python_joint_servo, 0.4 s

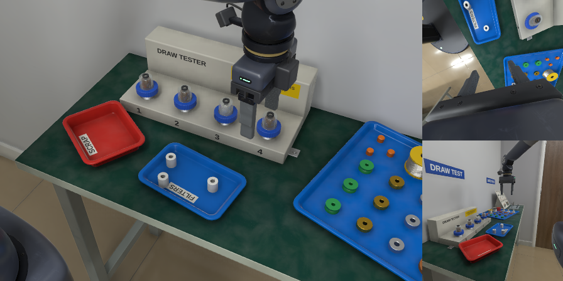R joints 31 32 78 0 69 60, 466 -247 247, 0 -1 -100, 100 -2 0, 68. Torso joints 537. Base. Camera -19 -460 722, 60 37 -71, 53 -85 0
arm.servo_j([0.545, 0.563, 1.366, -0.004, 1.206, 1.042])
arm.gripper.move(0.068)
torso.move(0.537)
base.move(0.000, 0.000, 0.000)

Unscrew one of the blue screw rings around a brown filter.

arm.servo_j([0.409, 0.749, 1.141, 0.001, 1.238, 1.826])
